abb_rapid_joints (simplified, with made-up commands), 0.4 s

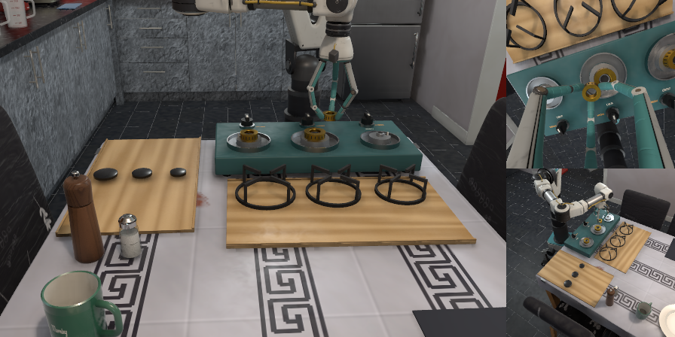R joints 90 46 -89 104 -92 90 29, 487 -144 139, -1 0 -100, -88 -48 1, 32, tips 0 -20 199, 20 12 199, -19 12 199. Torso joints 320. Base. Camera 1538 -694 549, -86 28 -44, 30 95 1
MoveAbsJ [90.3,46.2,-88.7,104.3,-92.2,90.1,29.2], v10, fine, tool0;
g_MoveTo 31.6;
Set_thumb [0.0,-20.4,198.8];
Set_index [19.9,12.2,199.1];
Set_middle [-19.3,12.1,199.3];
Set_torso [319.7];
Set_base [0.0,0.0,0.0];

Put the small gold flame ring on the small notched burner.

MoveAbsJ [89.9,28.3,-89.9,92.5,-93.6,88.5,30.4], v300, fine, tool0;
g_MoveTo 16.9;
Set_thumb [0.0,-8.4,195.8];
Set_index [2.6,1.3,192.5];
Set_middle [-0.3,0.1,193.4];
Set_base [0.0,-0.1,0.0];
